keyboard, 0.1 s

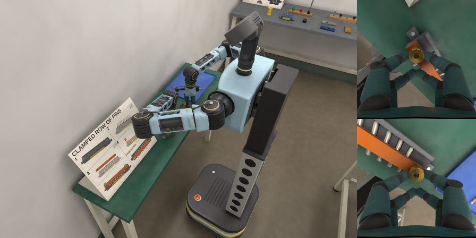R 75 1074 1183, 1 100 0, -11 0 99, 21, tips 18 -18 131, 19 19 131, -19 6 127, -19 -6 127. L -36 1074 981, 0 100 0, -46 0 89, 22, tips 19 19 131, 19 -19 131, -19 -6 126, -19 6 127. Base. Camera 1134, 0 72 70, 100 -1 0

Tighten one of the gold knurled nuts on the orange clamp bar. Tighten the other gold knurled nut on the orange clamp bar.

R> a1 r1 s3 e10 x14 index -1 0 0 L> s3 e10 x15
